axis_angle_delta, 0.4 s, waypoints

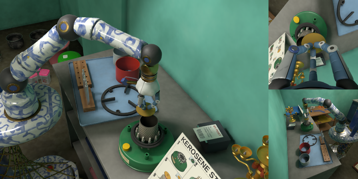R 564 -224 247, -1 0 -100, 80 60 0, 8, tips 0 -10 146, 11 4 146, -12 6 147. Base. Camera 284 -960 1052, 22 70 -68, 96 -26 4

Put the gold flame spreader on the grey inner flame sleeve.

position: 0.7 -3.5 -1.1; rotation: -0.10 -0.07 -0.99 3.5; gripper: 0.0; thumb: 0.0 1.1 -0.6; index: -1.7 -0.4 -0.9; middle: 1.8 -1.0 -1.1
base: 0.0 0.0 0.0
